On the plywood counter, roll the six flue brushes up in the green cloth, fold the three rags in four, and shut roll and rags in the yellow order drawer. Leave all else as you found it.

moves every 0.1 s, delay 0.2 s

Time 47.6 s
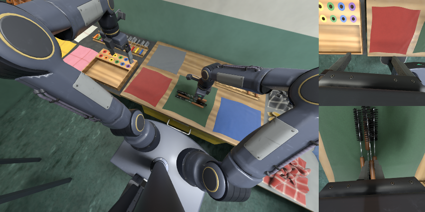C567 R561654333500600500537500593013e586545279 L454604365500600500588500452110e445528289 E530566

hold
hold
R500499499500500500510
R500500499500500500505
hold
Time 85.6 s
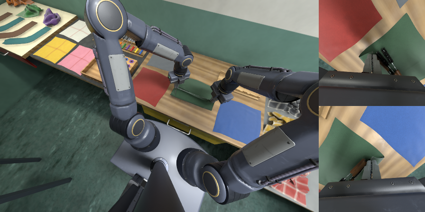C567 R583645326500600500533500406002e577534268 L530645351500600500594500533002e468542332 E530566

R504500506 L503500506
R502500503 L502500503
hold
hold
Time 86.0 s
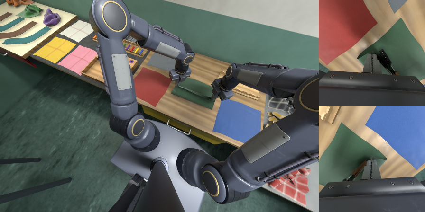C567 R584646329500600500533500406002e577536270 L531645354500600500594500533002e469543333 E530566

hold
hold
hold
hold
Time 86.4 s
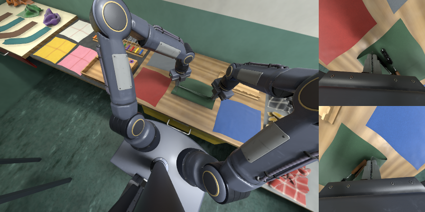C567 R584646329500600500533500406002e577536270 L531645354500600500594500533002e470543333 E530566

hold
hold
hold
hold
